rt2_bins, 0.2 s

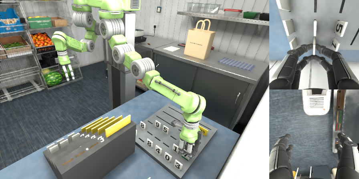R 314 -48 162, 0 0 -100, 0 100 0, 126, tips 18 -74 147, 18 74 147, -18 74 147, -18 -74 147. L 98 842 76, -2 17 -98, -99 -10 0, 0, tips 18 8 146, 18 -8 146, -18 -5 145, -18 5 145. Base. Camera 594 1031 678, -55 -65 -52, -78 63 4

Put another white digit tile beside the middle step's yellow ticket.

0 128 128 128 128 128 128 0 128 128 128 128 128 128 128 128 128 128 128 128 128 128 133 128 128 128 255 128 128 128 128 128 128 128 128 128 128 128 128 128 128 128
